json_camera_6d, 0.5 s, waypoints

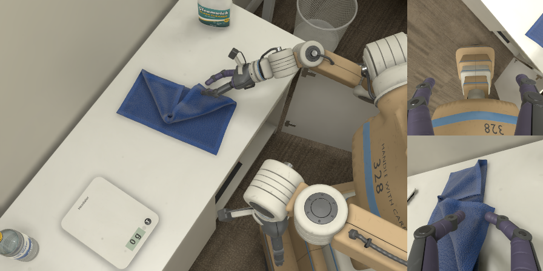R 12 -140 1368, -84 21 50, 26 -64 72, 31, tips 0 -24 146, 0 23 146. L 122 160 885, 10 35 93, -20 -91 37, 126, tips 0 75 146, 0 -74 147. Camera 1996, -3 -37 -93
{"right": {"position": [0.012, -0.140, 1.368], "rotation": [-0.474, -0.737, -0.483, 0.265, -0.642, 0.720], "gripper": 0.031, "thumb": [0.000, -0.024, 0.146], "index": [0.000, 0.023, 0.146]}, "left": {"position": [0.122, 0.160, 0.885], "rotation": [-0.976, 0.218, 0.020, -0.195, -0.909, 0.367], "gripper": 0.126, "thumb": [0.000, 0.075, 0.146], "index": [0.000, -0.074, 0.147]}}

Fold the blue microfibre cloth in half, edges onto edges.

{"right": {"position": [-0.001, -0.174, 1.364], "rotation": [-0.584, -0.319, -0.747, 0.032, -0.928, 0.371], "gripper": 0.031, "thumb": [0.000, -0.024, 0.146], "index": [0.000, 0.023, 0.147]}, "left": {"position": [0.122, 0.160, 0.885], "rotation": [-0.976, 0.218, 0.020, -0.195, -0.909, 0.368], "gripper": 0.126, "thumb": [0.000, 0.075, 0.146], "index": [0.000, -0.074, 0.147]}}
